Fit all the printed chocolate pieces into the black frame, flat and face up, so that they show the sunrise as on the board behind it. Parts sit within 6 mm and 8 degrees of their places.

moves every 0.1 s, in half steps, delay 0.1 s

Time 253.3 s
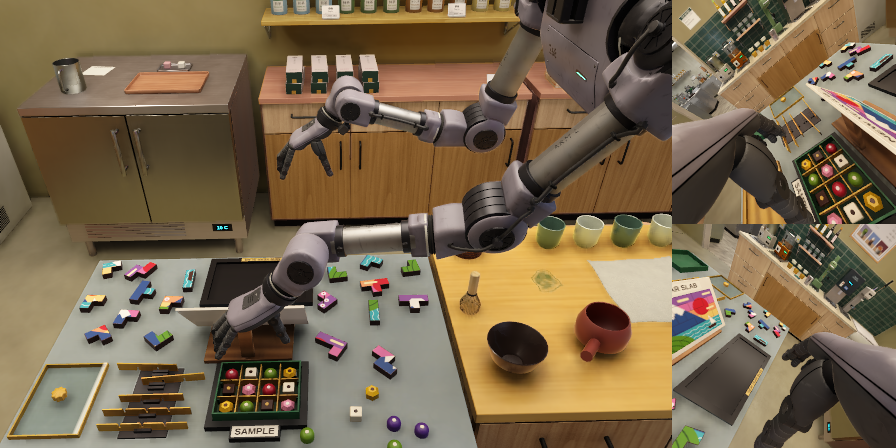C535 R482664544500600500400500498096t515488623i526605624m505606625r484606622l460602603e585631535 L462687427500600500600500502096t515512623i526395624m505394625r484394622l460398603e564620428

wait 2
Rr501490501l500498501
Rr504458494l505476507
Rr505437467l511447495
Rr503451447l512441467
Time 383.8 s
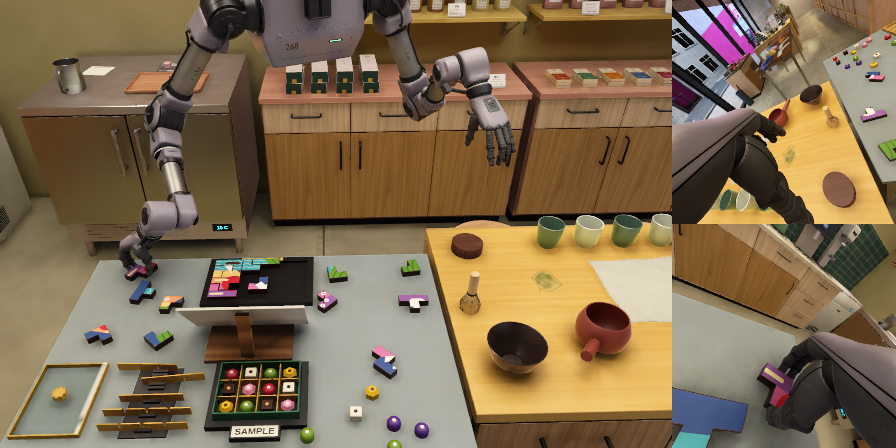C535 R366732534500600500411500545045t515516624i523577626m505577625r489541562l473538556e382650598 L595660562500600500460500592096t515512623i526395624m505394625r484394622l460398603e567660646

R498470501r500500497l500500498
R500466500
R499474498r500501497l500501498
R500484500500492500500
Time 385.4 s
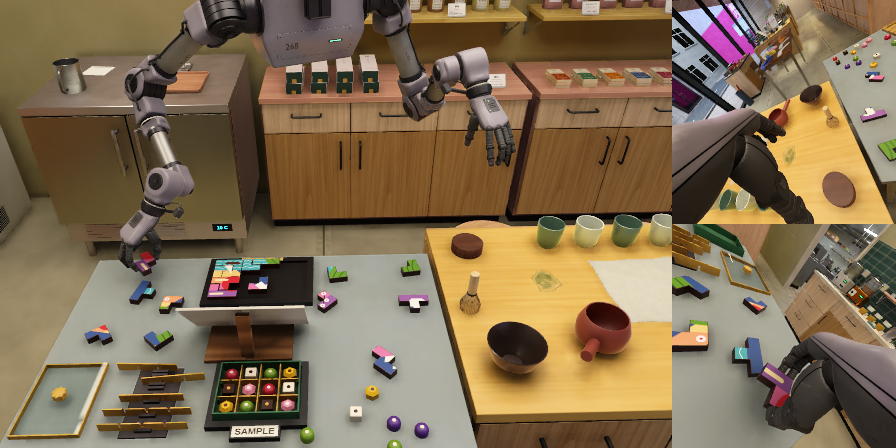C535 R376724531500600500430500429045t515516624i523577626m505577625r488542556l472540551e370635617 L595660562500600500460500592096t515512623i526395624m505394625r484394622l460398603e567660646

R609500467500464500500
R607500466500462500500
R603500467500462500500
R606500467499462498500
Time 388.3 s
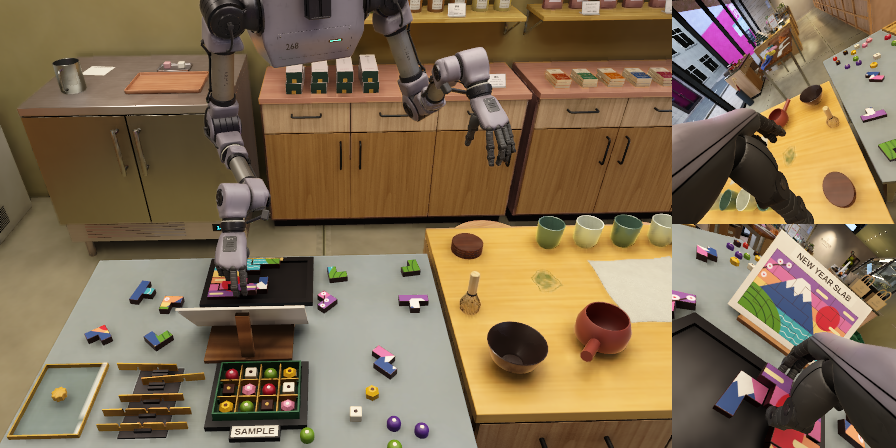C535 R440726512501600500502500400045t515516624i523577626m505577625r488542556l472540551e419664613 L595660562500600500460500592096t515512623i526395624m505394625r484394622l460398603e567660646

R500508500
R500510500
R500512500
R500512500
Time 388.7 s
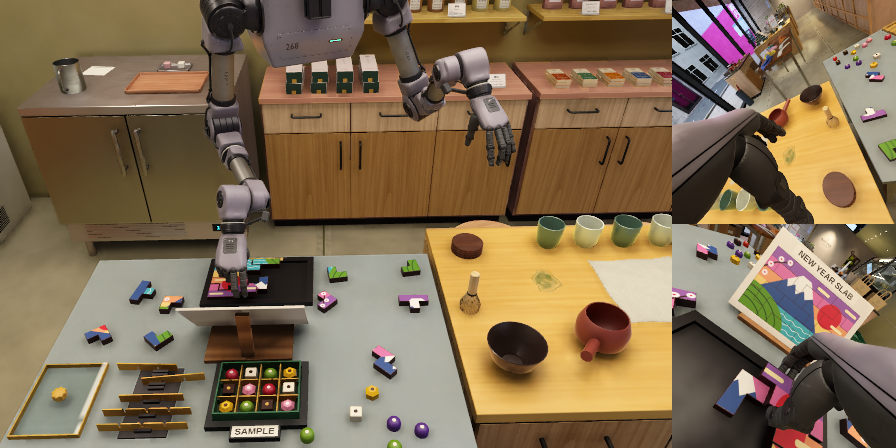C535 R440728512501600500502500400045t515516624i523577626m505577625r488542556l472540551e419664613 L595660562500600500460500592096t515512623i526395624m505394625r484394622l460398603e567660646

R500508500
R500504500
hold
Rt502509499r500501500l500501500
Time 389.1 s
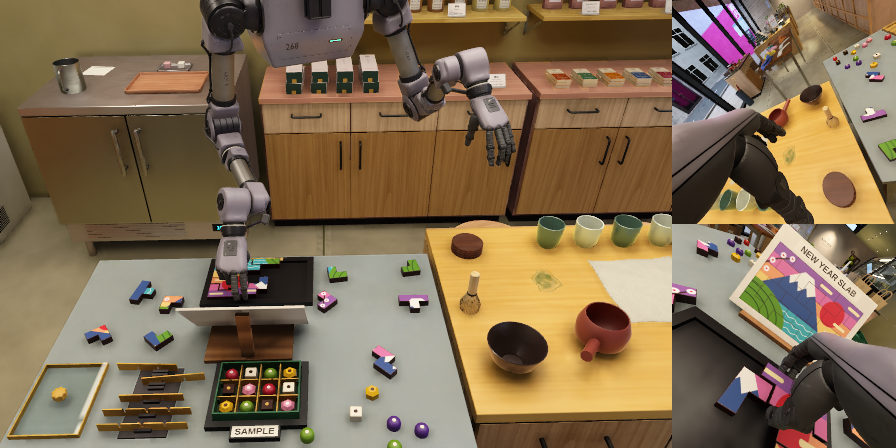C535 R440730512501600500502500400045t515516624i523577626m505577625r488542556l472540551e419664613 L595660562500600500460500592096t515512623i526395624m505394625r484394622l460398603e567660646

hold
hold
R500500497
hold
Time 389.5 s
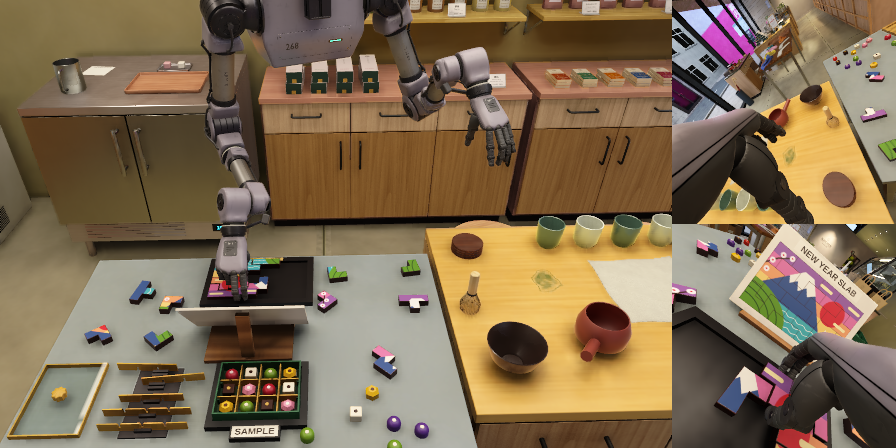C535 R440730512501600500502500400045t516516624i523577626m505576625r488543556l472540551e419664613 L595660562500600500460500592096t515512623i526395624m505394625r484394622l460398603e567660646

hold
hold
R500502500t500505500i500497500m500498500
Rt499500500i500499500m500499500
Rt500499500i500501500m500501500
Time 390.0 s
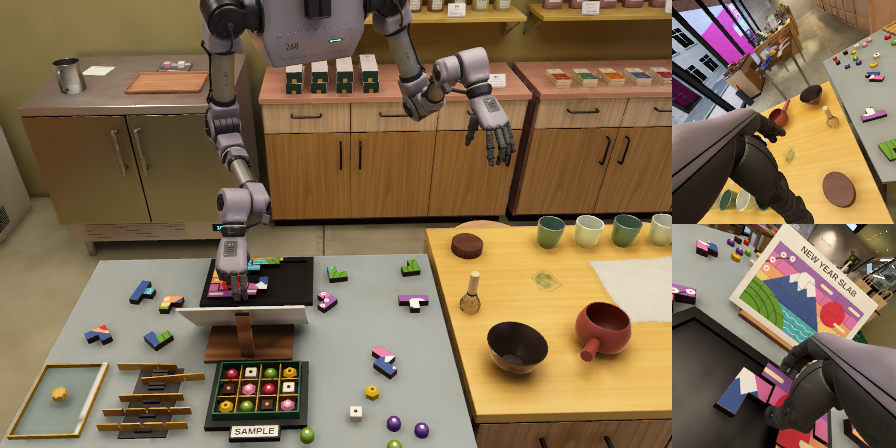C535 R440730511501600500502500400046t516516625i523577626m505577626r488543556l472540551e419664612 L595660562500600500460500592096t515512623i526395624m505394625r484394622l460398603e567660646

hold
Rt501500500i500502500m500501500
Rt500499500m500502500
R500498500t500497500i500503500m500503500
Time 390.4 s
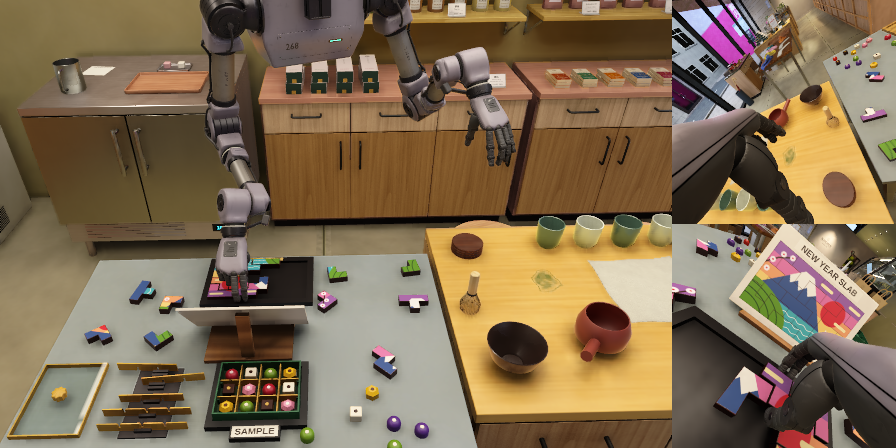C535 R440730511501600500502500400049t516514624i523579626m505578626r488543556l472540551e419664612 L595660562500600500460500592096t515512623i526395624m505394625r484394622l460398603e567660646

R500494500
R500484500t500499500r500498504l500498503
R500478500t499500500r500499505l501498505
R500482500r500499505l501498506
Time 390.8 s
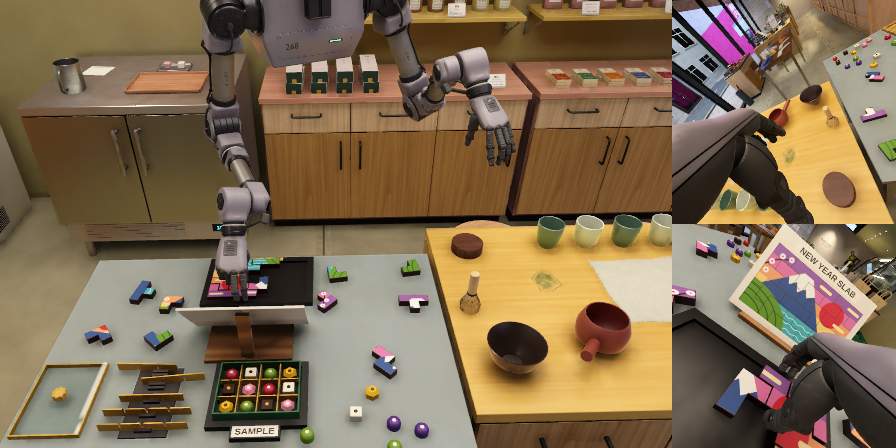C535 R440728511501600500502500400054t516512624i524581626m505581626r488542558l473539553e419664613 L595660562500600500460500592096t515512623i526395624m505394625r484394622l460398603e567660646

Rr500499505l500499505
Rr500499504
Rr500499504
R496500501t500499500i500502500m500502500l500500501
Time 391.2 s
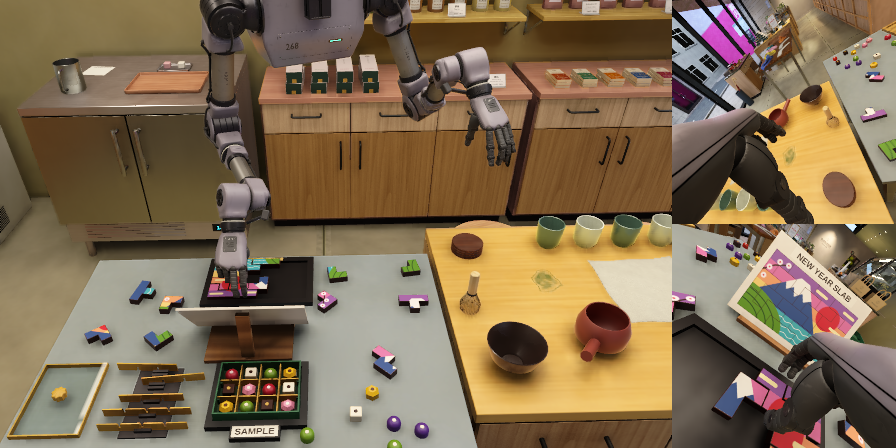C535 R440726511501600500502500400054t515512624i524581626m505581626r489541564l473538559e419664613 L595660562500600500460500592096t515512623i526395624m505394625r484394622l460398603e567660646

R478494501501502502500t500495500i501505500m500506500
R453490501500504503500t500492500i501508500m500509500
R421492502500506503500t500490500i501510500m500510500
R398498505500508500500t500491500i501508500m500508500
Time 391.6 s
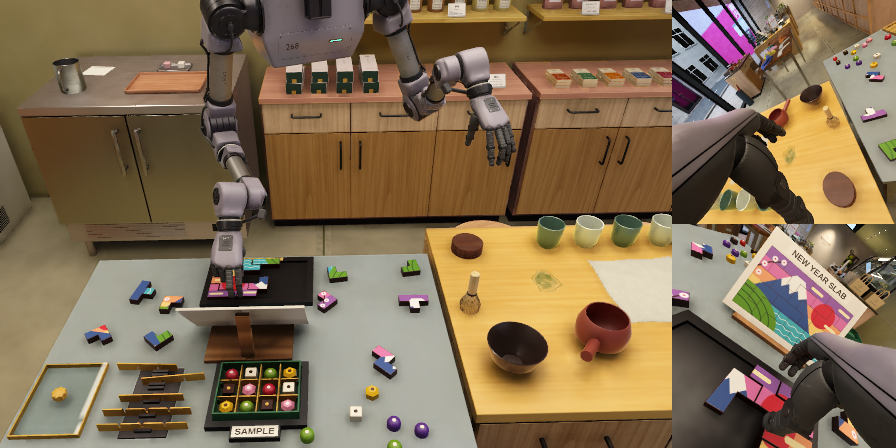C535 R434725511500600500500500400067t515506625i524588626m505588626r489540566l473538559e410662613 L595659562500600500460500592096t515512623i526395624m505394625r484394622l460398603e567660646

R388498505500510500500
R387498503500510500500
R388500505500510500500
R388502505500510500500
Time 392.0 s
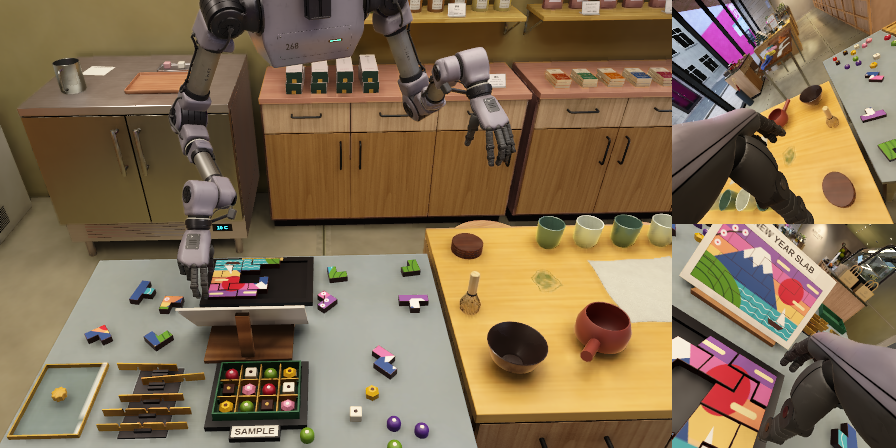C535 R411725512500600500494500400081t515499625i525594626m505594626r489540566l473538559e386651611 L595660562500600500460500592096t515512623i526395624m505394625r484394622l460398603e567660646

R388502505500510500500
R385500505500510500500
R388498505498510501500
R394502506498510501500
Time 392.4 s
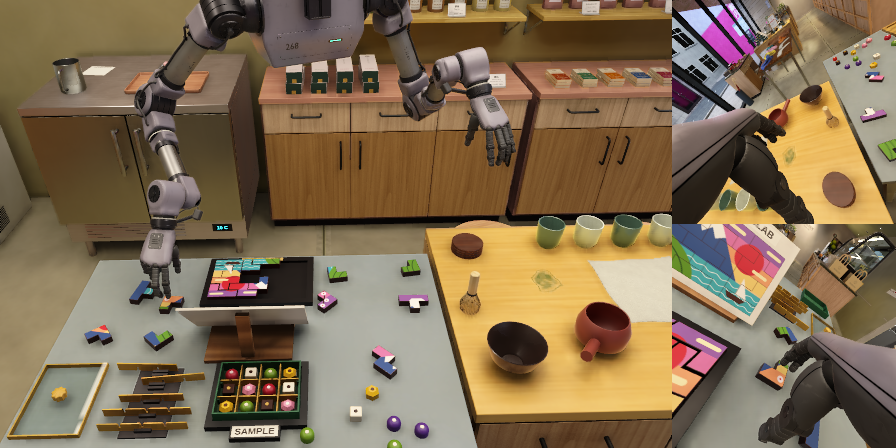C535 R388725513501600500487500401081t515498625i525594626m505594626r489540566l473538559e369637606 L595660562500600500460500592096t515512623i526395624m505394625r484394622l460398603e567660646

R418510505500508500500
R442518504
R473514501
hold
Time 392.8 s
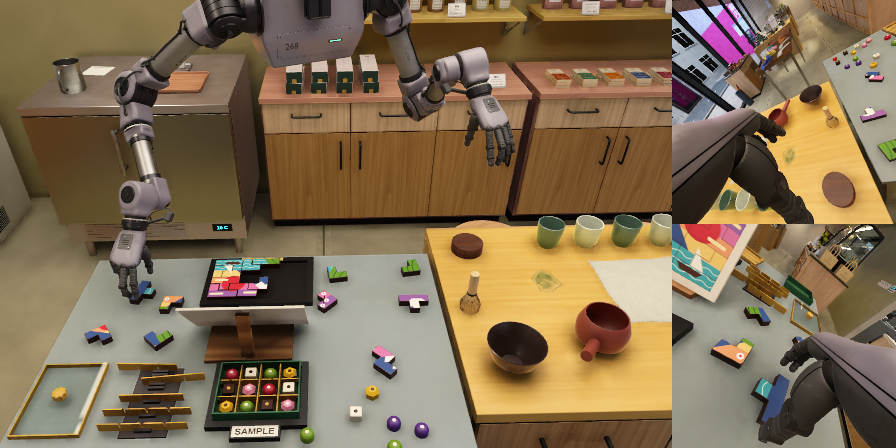C535 R373727514501600500482500402081t515498625i525594626m505594626r489540566l473538559e365632604 L595660562500600500460500592096t515512623i526395624m505394625r484394622l460398603e567660646

hold
hold
hold
R500506500
R500514500
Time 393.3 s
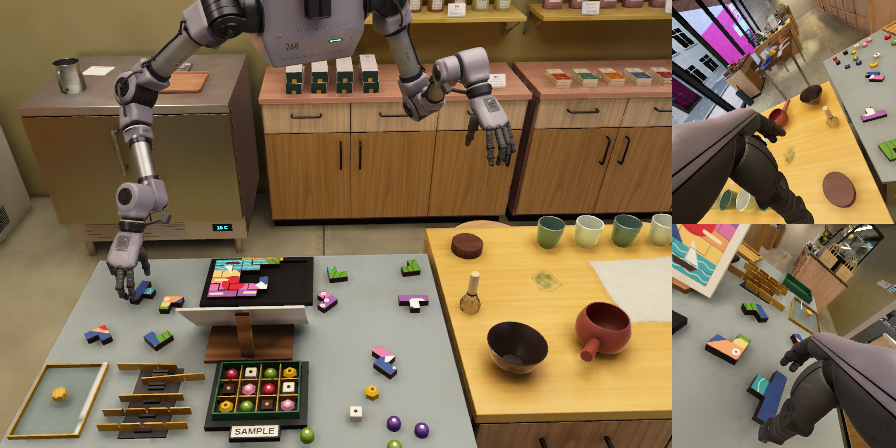C535 R372727514500600500482500402081t515498625i525594626m505594626r489540566l473538559e365633604 L595660562500600500460500592096t515512623i526395624m505394625r484394622l460398603e567660646

R500520500
R501522502
R500518500
R500514500
